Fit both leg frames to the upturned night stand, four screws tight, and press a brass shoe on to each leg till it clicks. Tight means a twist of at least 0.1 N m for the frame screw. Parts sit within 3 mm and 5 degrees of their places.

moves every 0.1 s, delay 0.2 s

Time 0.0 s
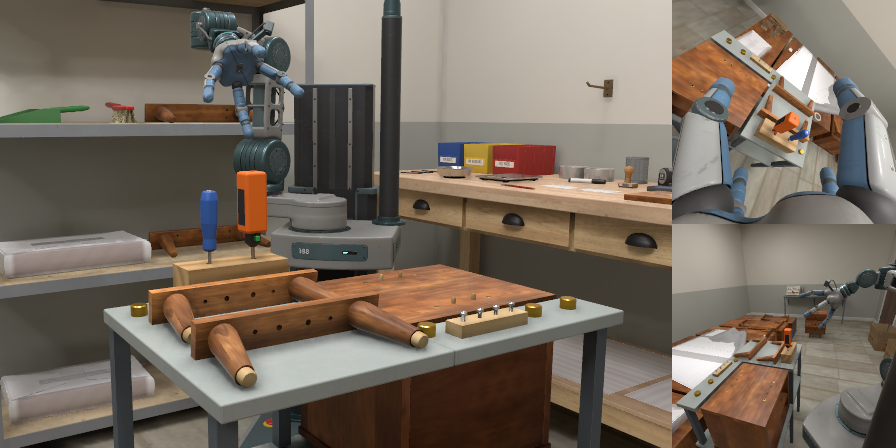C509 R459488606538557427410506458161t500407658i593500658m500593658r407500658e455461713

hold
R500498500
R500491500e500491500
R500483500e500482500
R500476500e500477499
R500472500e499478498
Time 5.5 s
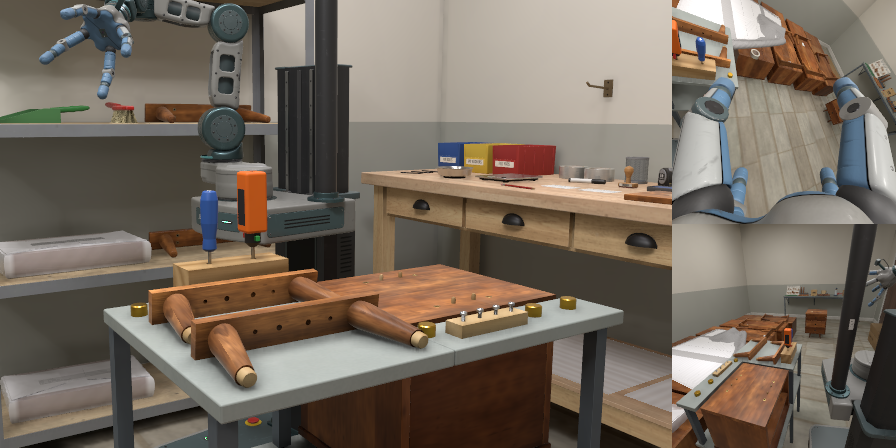C509 R369467630487557419402506520161t500407658i593500658m500593658r407500658e430441718

B503500557
B504500562
B504500567
B505500572
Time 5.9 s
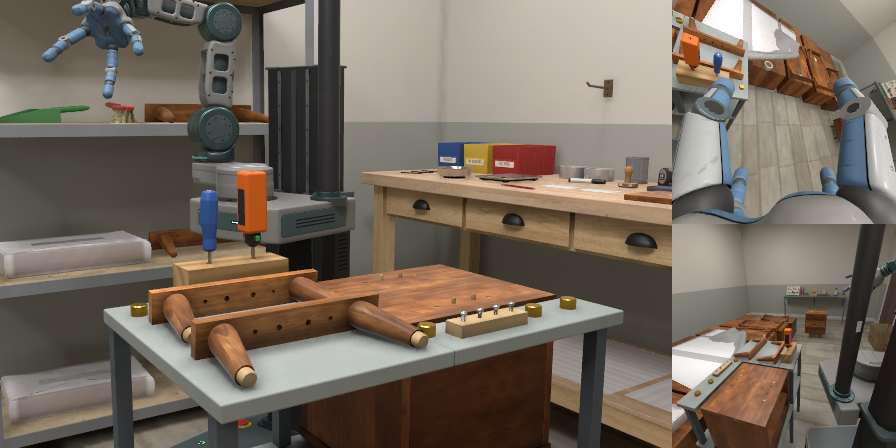C509 R378467617500557418400506505161t500407658i593500658m500593658r407500658e425441712

B505500576
B505500578
B505500581
B505500582
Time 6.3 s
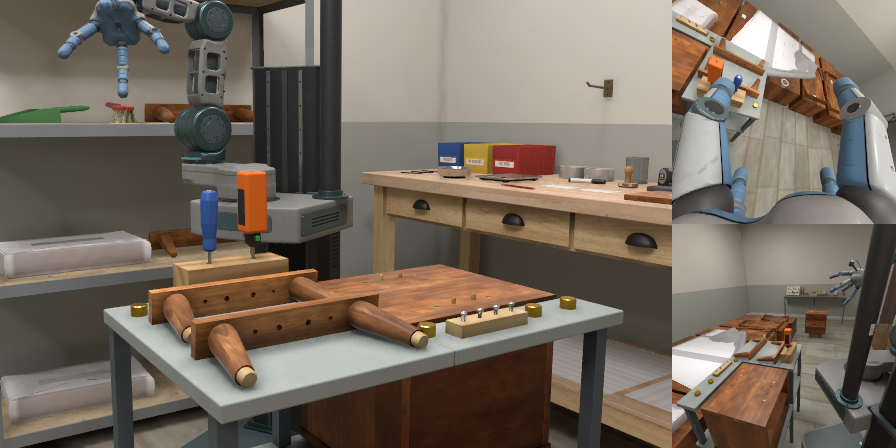C509 R394467600517557420402506483161t500407658i593500658m500593658r407500658e420441704

B505500583
B506500582
R501500500 B506500581
B505500580
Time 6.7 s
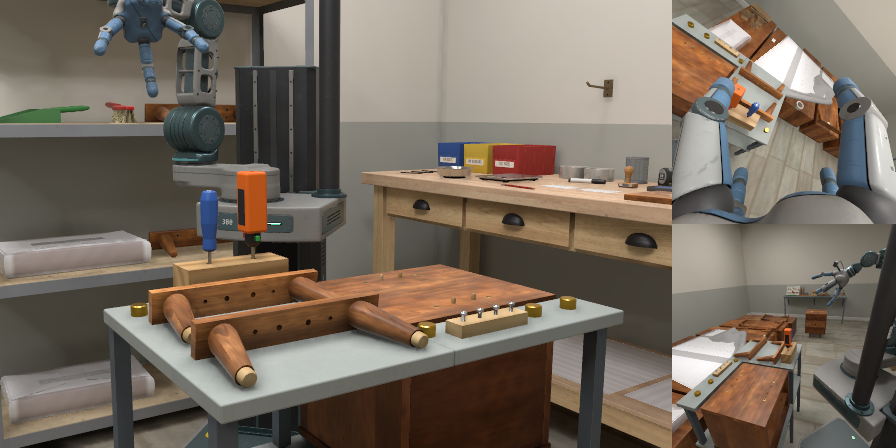C509 R417467586536557427409506460161t500407658i593500658m500593658r407500658e416441693

B504500577
B505500573
B505500568
B504500563
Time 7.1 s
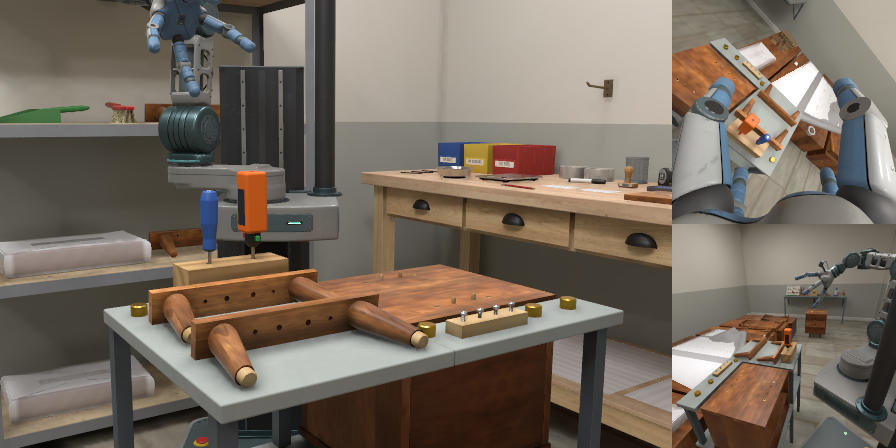C509 R442467579553557438421506439161t500407658i593500658m500593658r407500658e415441682

B504500557
B504500551
R499500499 B503500544
B502500537
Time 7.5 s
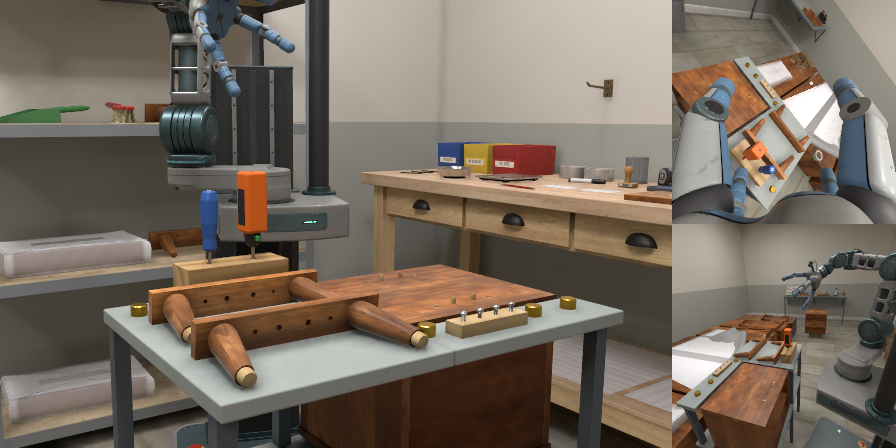C509 R462467577564557449435506425161t500407658i593500658m500593658r407500658e416441673

B502500529
B502500521
B501499513
R499500500 B501499506
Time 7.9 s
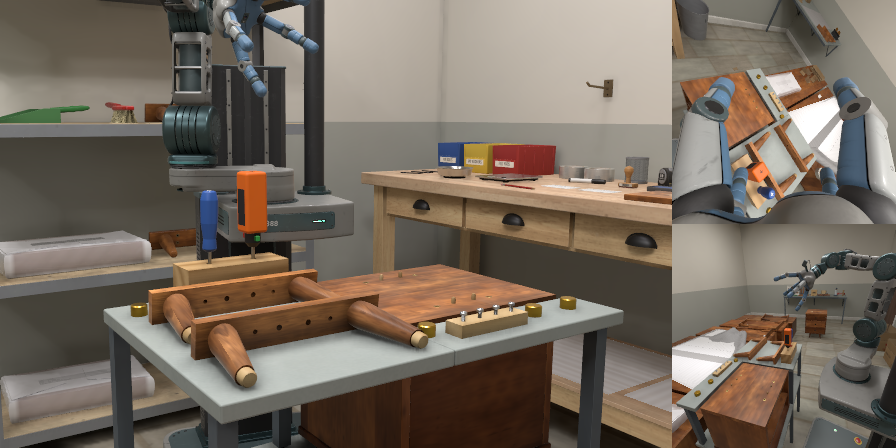C509 R475467578570557457444506417161t500407658i593500658m500593658r407500658e417441667

B507500510
B519500526
R502501497 B531501545
R503501497 B537502556
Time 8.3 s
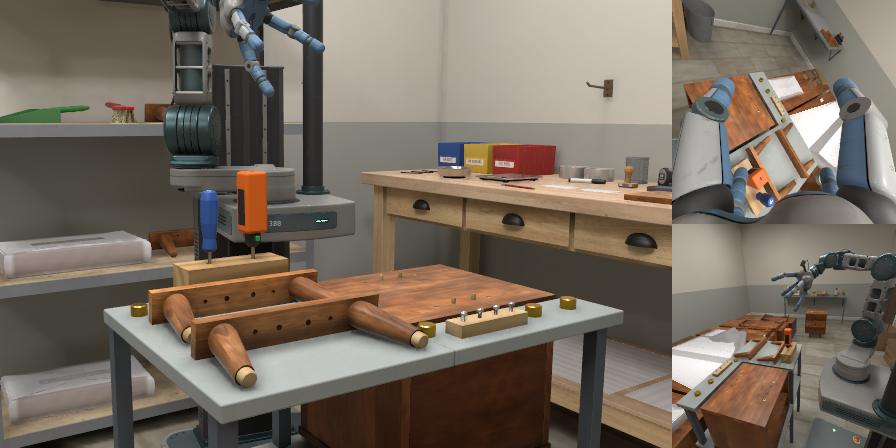C509 R478467578571557459447506416161t500407658i593500658m500593658r407500658e418441665

B536502555
B527501542
B514500523
hold
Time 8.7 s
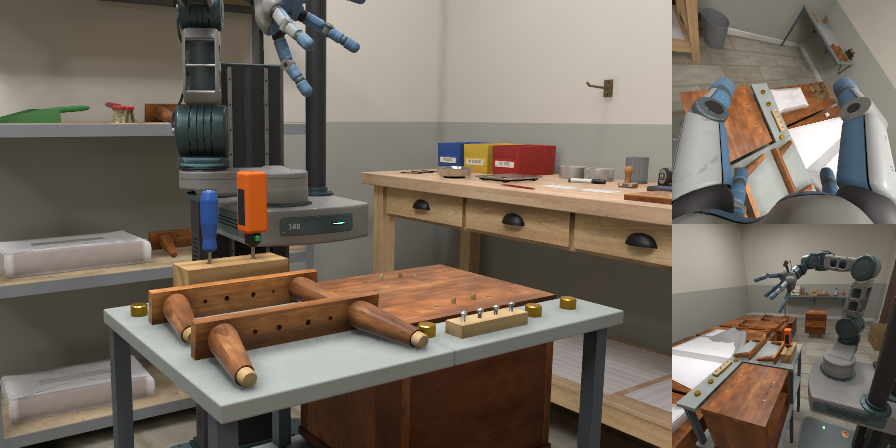C509 R499467568576557470459506409161t500407658i593500658m500593658r407500658e427441647

R497499502
hold
hold
hold
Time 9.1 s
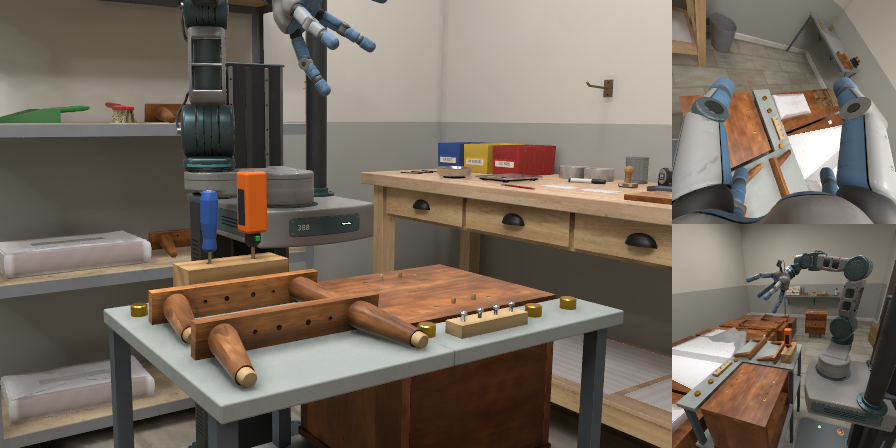C509 R505467567577557473463506407161t500407658i593500658m500593658r407500658e430441643

hold
hold
R503511491501499502500t500502500i498500500m500498500r502500500
R506523481501498505500t500512500i488500500m500488500r512500500
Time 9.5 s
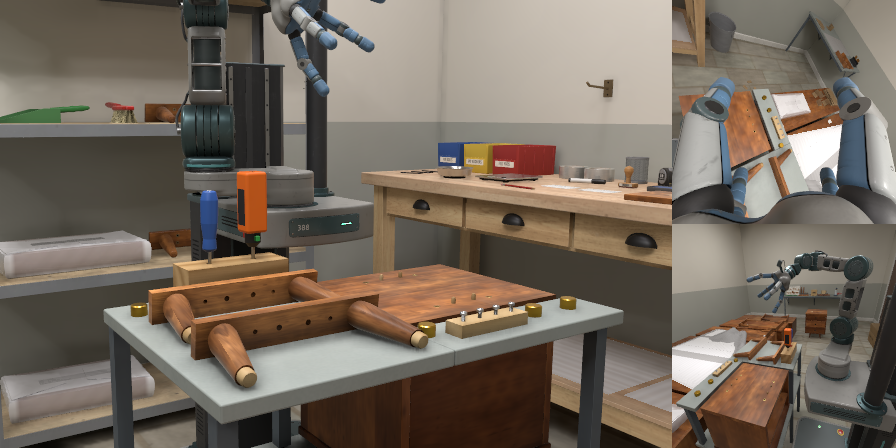C509 R504467567577557473463506407161t500407658i593500658m500593658r407500658e430441643

R509534471502497509500
R510538466502496511500t500511499i489500499m500489499r511500499
R511540464502495512500t500511499i490500499m500490499r510500499
R512540463502495513500t500512500i489500500m500489500r511500500
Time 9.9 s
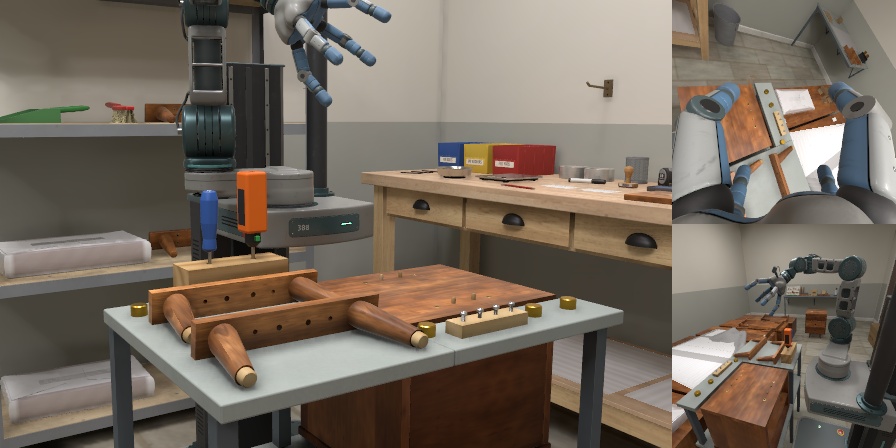C509 R506476560574563476465505407148t500417658i584500658m500584658r416500658e431441635

R512540463503495515500t500513500i488500500m500488500r512500500
R512540463503495516500t500513500i488500500m500488500r512500500
R512540463503494516500t500512500i488500500m500488500r512500500
R512539463503494516500t500512500i488500500m500488500r512500500
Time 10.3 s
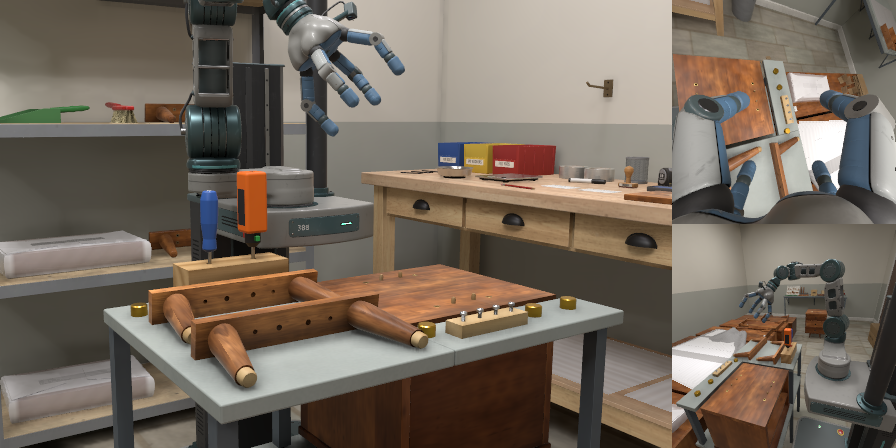C509 R510493545562577485472504404122t500431657i572500658m500571658r428500658e439442614

R512539463503494516500t500512500i488500500m500488500r512500500
R512540463502494516500t500506500i488500500m500488500r512500500e534523451
R512540464502495517500t500505500i495500500m500495500r505500500e536527453
R512540464502495517500t500503500i495500500m500495500r505500500
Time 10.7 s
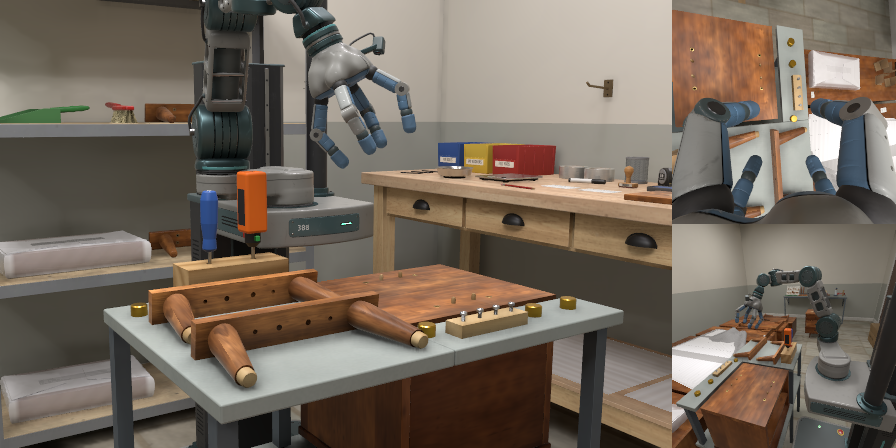C509 R514510529544590495480504402092t500447657i557500658m500557658r443500658e451448591

R513540464502494516500t500503499i495500499m500495499r505500499
R513541464502494515500t500514497i478500495m500478495r522500495
R512542464502495514500t500506500i491500499m500491499r509500499
R511542466502496514500t500497501i503500501m500503501r497500501
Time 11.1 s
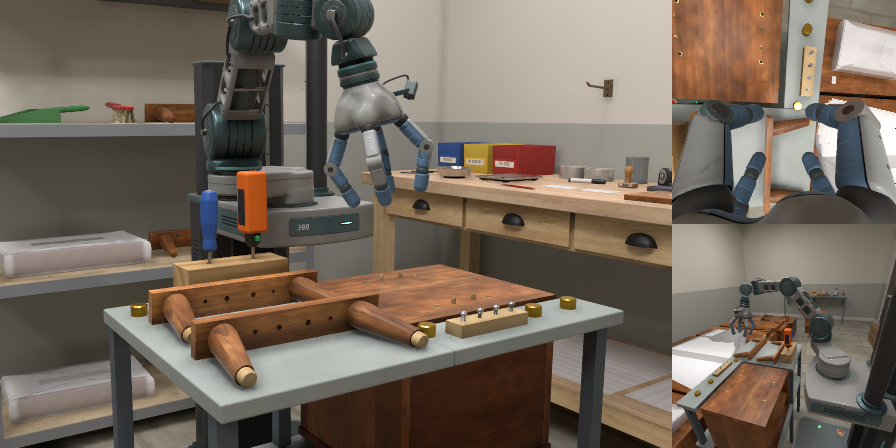C509 R518528514522598502488505401079t500452657i550500657m500550657r450500657e467460571

R510542469501496512500
R509540473501496510500
R506533481500497508500
R504525489499499505500
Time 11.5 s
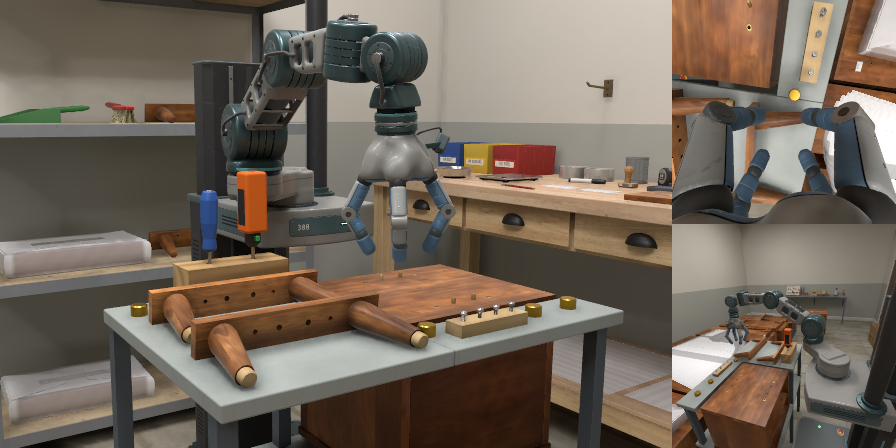C509 R522546501503600508494508401071t500454657i544500657m500544657r456500657e483478556

R501513496499500503500
R499503498499500501500
hold
hold
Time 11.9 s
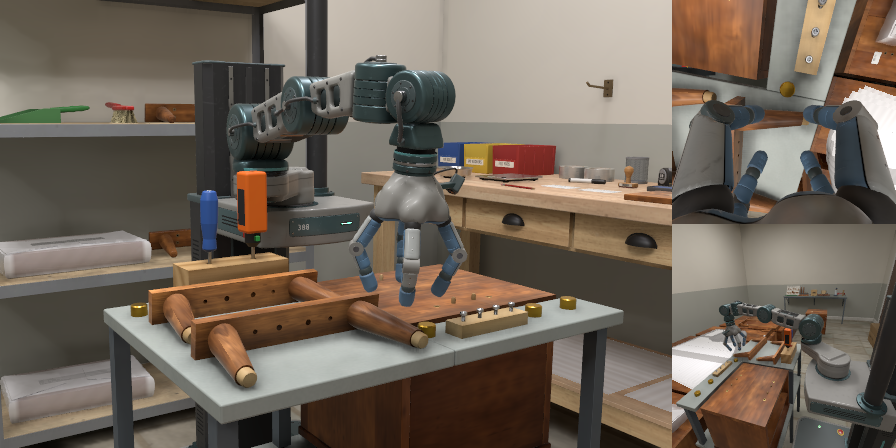C509 R523557496494599510496509401076t500453657i547500657m500547657r453500657e490495551

hold
hold
R499511501i499500500m500499500r501500500
R498522502t500508498i487500497m500487497r513500497
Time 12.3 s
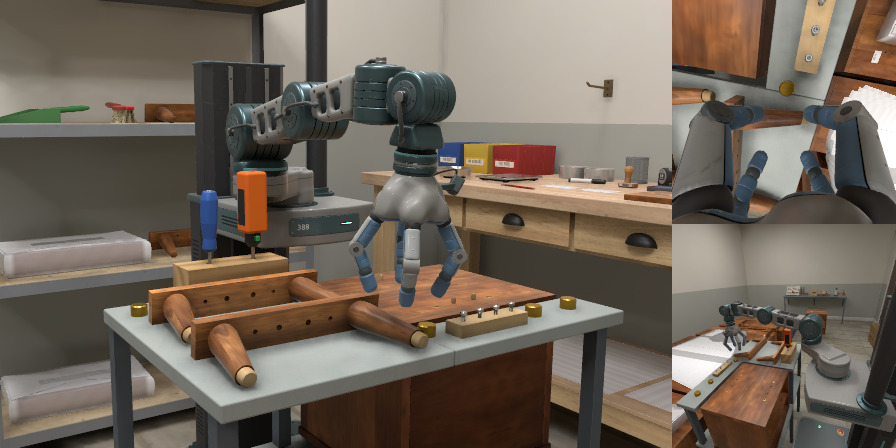C509 R523557495494599509496509400076t500453657i547500657m500547657r453500657e490497551

R497529503t500503500i497500500m500497500r503500500
R498530503t500512497i482500495m500482495r518500495
R498527503t500499501i504500501m500504501r496500501
R499522502
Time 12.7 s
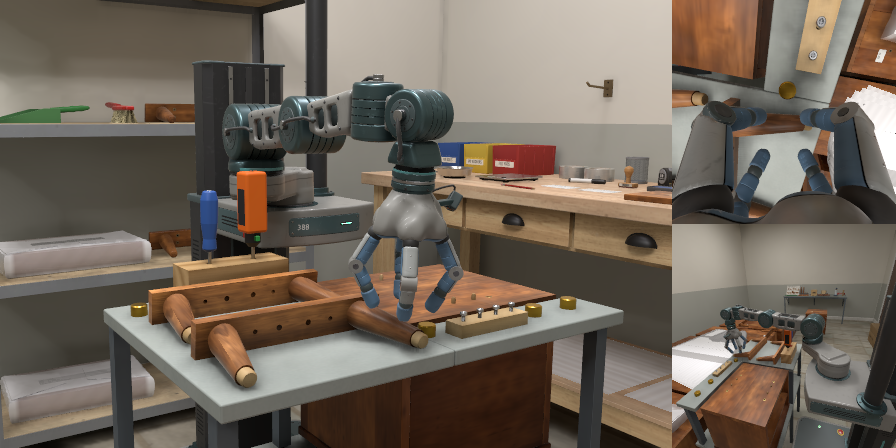C509 R523565496494599509496509400064t500457656i540500656m500540656r460500656e489504551

R499512501
Rr496500501
hold
hold
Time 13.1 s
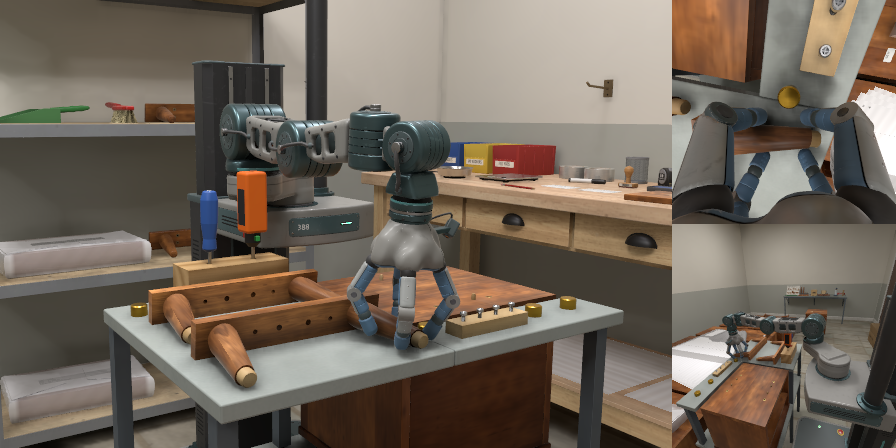C509 R522574497494599509496509400067t500457657i543500657m500543657r457500657e488513552

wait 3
R500501500t500505500i496500500m500496500r504500500
hold
Ri496500500m500496500r505500500
Rt500504500i496500500m500496500r504500500
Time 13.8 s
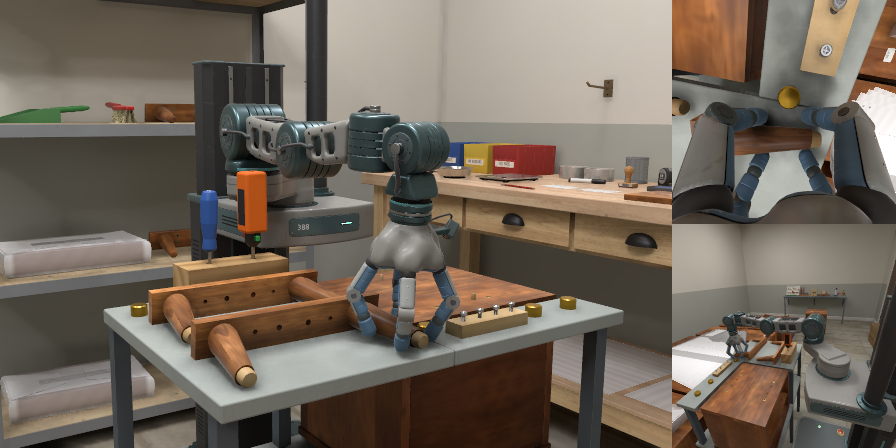C509 R522574497494599509496509400064t500459657i542500657m500542657r458500657e488513552

Rt500504500i496500500m500496500r504500500
Rt500504500i496500500m500496500r504500500
Rt500504500i496500500m500496500r499500500
Rt500499500i496500500m500496500r499500500
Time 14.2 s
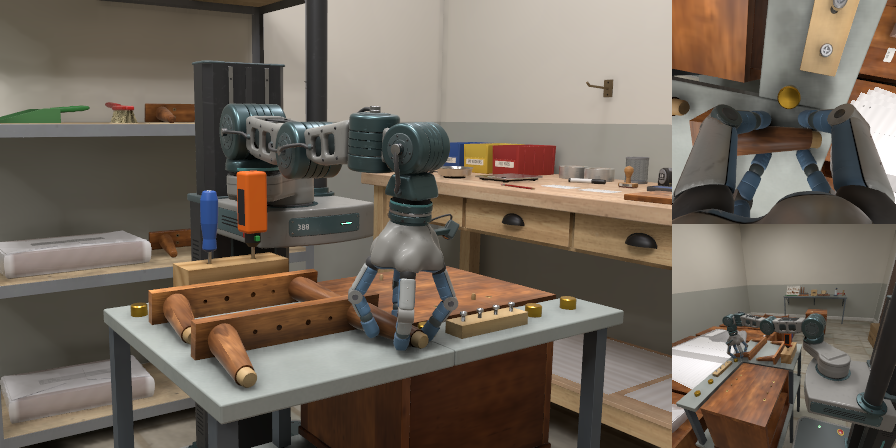C509 R522574497494599509496509400055t500464657i538500657m500538657r462500657e488513552

Ri496500500m500496500
Ri496500501m500496501
Ri496500500m500496500
Ri496500500m500495500
Ri499500500m500499500r501500500
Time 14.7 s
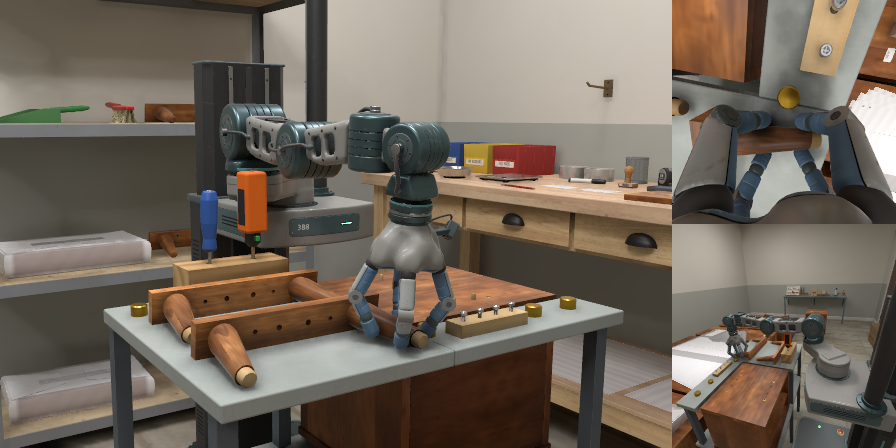C509 R522574497494599509496509400050t500463657i532500657m500533657r461500658e488513552

Rt500513495i481500492m500481492r519500493
Rt500524490i465500481m500465481r537500483
Rt500531484i455500469m500455469r545500473
Ri457500470m500457470r543500474
R500497500t500527486i457500471r542500475
